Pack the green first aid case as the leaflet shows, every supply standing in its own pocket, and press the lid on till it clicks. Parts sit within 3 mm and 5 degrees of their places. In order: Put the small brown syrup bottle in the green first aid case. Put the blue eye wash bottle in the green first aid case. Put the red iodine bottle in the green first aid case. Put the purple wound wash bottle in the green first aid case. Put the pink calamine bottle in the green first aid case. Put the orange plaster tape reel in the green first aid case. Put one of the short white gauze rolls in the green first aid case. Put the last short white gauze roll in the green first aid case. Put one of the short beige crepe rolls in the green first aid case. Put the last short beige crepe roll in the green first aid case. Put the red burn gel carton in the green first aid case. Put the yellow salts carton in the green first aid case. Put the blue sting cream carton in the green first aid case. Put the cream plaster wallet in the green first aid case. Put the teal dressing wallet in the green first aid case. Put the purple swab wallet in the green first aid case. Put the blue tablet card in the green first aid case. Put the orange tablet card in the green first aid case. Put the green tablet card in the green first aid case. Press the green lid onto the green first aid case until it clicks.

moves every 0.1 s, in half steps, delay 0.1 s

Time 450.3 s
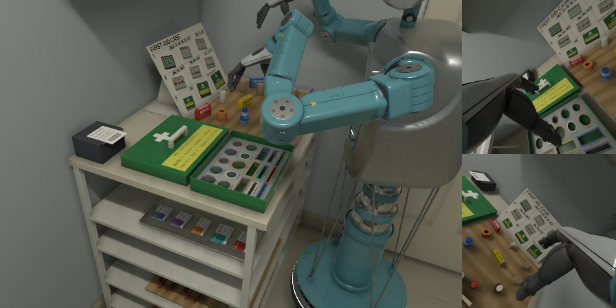C534 R547590600500600500405500530096t515488623i521606624m504606625e610595623 L521610498500600500595500470096t515512623i521394624m504394625e532597428

hold
B498503502
B493512506
B487524511
B480535516
B475543520
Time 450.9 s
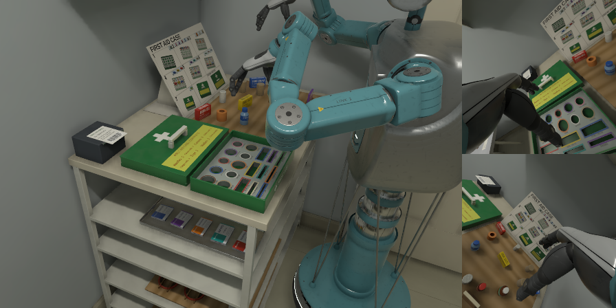C534 R547590591500600500404500528096t515488623i521606624m504606625e609595616 L523610488500600500596500472096t515512623i521394624m504394625e534597421

B471549523
B469552525
B469552525
B471549524
B475544521
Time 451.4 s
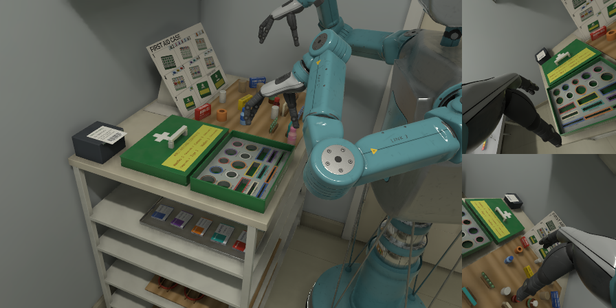C534 R546590550500600500402500519096t515488623i521606624m504606625e606595583 L532610445500600500598500481096t515512623i521394624m504394625e549597381

B479536517
B485526513
B492515508
hold
hold
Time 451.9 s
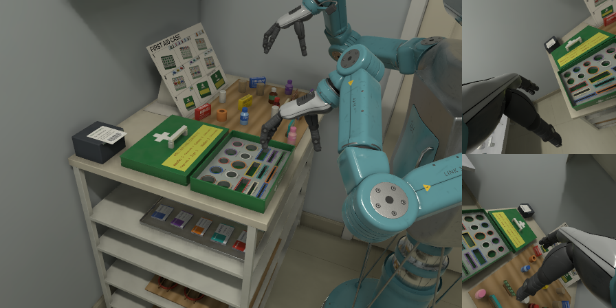C534 R547590527500600500401500514096t515488623i521606624m504606625e605595560 L539610422500600500599500486096t515512623i521394624m504394625e561597356

hold
hold
hold
hold
hold
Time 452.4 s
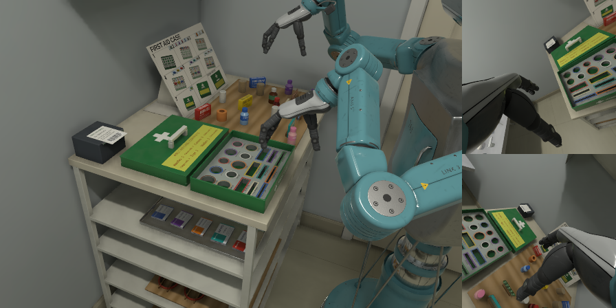C534 R547590528500600500401500514096t515488623i521606624m504606625e605595561 L538610423500600500599500486096t515512623i521394624m504394625e560597356

R501512517t500504501i500496501m500496500e523498515 L500496478e507486474
R503526535t500510501i500490501m500490500e553496532 L497490453e516472442
R506540557t500511501i500488501m500488500e580492545 L496482426e534454410
R506552571t500512500i500488500m500488500e590496542 L495478409e552444391
R509558582t500512500i500489500m500488500 L495476394e572442382
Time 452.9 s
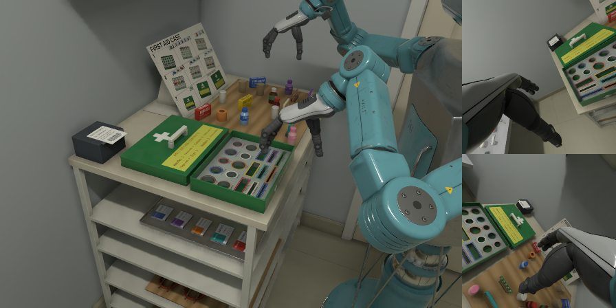C534 R548596537500600500401500514082t515498624i521594626m504596625e615594566 L538608412500600500599500486096t515512623i521394624m504394625e564592345

R508562586500502500500t500512500i500489500m500488500 L495476387e581460397
R508564591t500513500i500489500m500488500e582498520 L495476387e584480411
R507566593t500512500i500489500m500488500 L493476393e584488426
R508566591500502500500t500511500i500489500m500488500 L494480406
R508564591t500508500i500495500m500495500 L495482423
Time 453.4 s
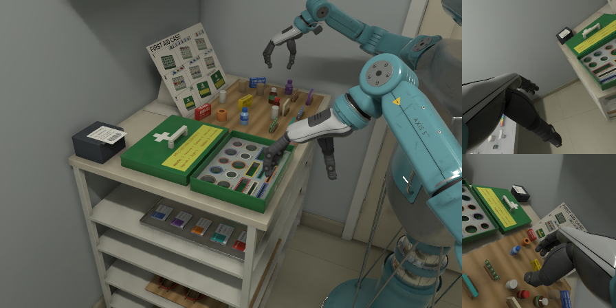C534 R550613561500600500401500514047t515516624i521578626m504578625e637593573 L536601384500600500599500486096t515512623i521394624m504394625e585583319

R508564591t500502500i500495500m500495500 L495488445
R506564590500502500500t500502500m500498500 L497492465
R506566590t500503499i500495499 L499498483
R507566588t500501500i500499500
R508564586502502501500t500501500 L498500499
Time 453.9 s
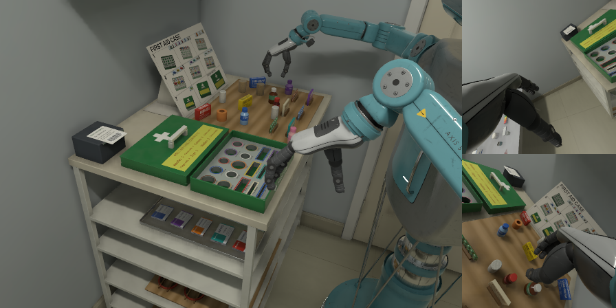C534 R552632587501600499401501516033t515523624i521570625m504572625e646589574 L536599373500600500599500486096t515512623i521394624m504394625e596581313

R508562579
R505554565
R503542550
R502530530
R502522516
